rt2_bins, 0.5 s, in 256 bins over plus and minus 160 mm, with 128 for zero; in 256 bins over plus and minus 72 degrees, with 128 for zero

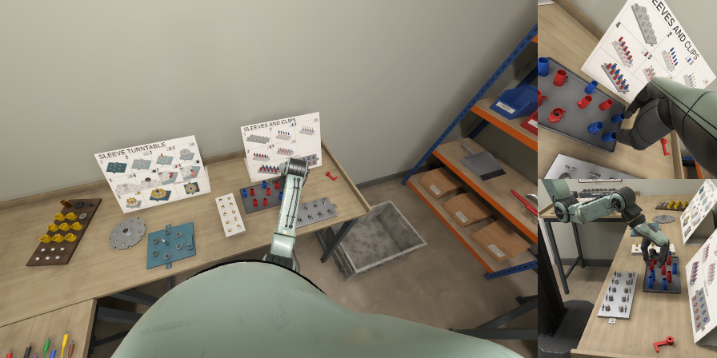R 630 -276 109, -6 -12 -99, 99 -14 -4, 14, tips 20 33 149, 20 79 150, 8 52 90, -13 48 80. Base. Head -17 52. Camera 101 -21 884, 59 -18 -79, -29 -96 0

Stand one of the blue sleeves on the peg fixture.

0 156 111 114 138 119 157 224 128 128 128 128 128 128 128 128 128 128 128 128 128 128 128 128 128
